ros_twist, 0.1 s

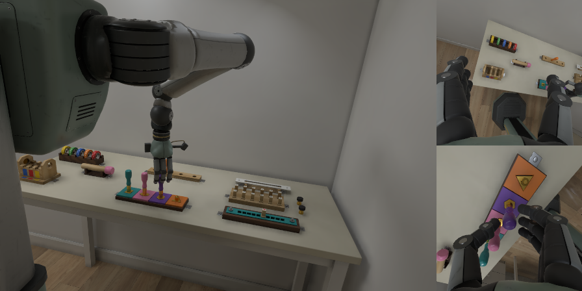R 423 -171 109, 1 0 -100, -88 -47 -1, 31, tips 0 -25 145, 23 23 146, 0 23 146, -23 23 146. L 432 383 439, 62 -18 -77, 2 -97 25, 126, tips 0 76 145, 23 -74 147, 0 -74 147, -23 -74 147. Base. Camera -411 -427 520, 95 6 -30, 9 -99 9

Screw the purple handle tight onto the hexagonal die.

right_twist: {linear: {x: 0.003, y: -0.004, z: -0.004}, angular: {x: -0.02, y: -0.01, z: 2.08}}
right_gripper: {position: 0.031}
right_thumb: {thumb_x: 0.000, thumb_y: 0.000, thumb_z: 0.000}
right_index: {index_x: 0.000, index_y: 0.000, index_z: 0.000}
right_middle: {middle_x: 0.000, middle_y: 0.000, middle_z: 0.000}
right_ring: {ring_x: 0.000, ring_y: 0.000, ring_z: 0.000}
left_twist: {linear: {x: 0.000, y: 0.004, z: -0.001}, angular: {x: 0.00, y: 0.00, z: 0.00}}
left_gripper: {position: 0.126}
left_thumb: {thumb_x: 0.000, thumb_y: 0.000, thumb_z: 0.000}
left_index: {index_x: 0.000, index_y: 0.000, index_z: 0.000}
left_middle: {middle_x: 0.000, middle_y: 0.000, middle_z: 0.000}
left_ring: {ring_x: 0.000, ring_y: 0.000, ring_z: 0.000}
cmd_vel: {linear: {x: 0.000, y: 0.000}, angular: {z: 0.00}}
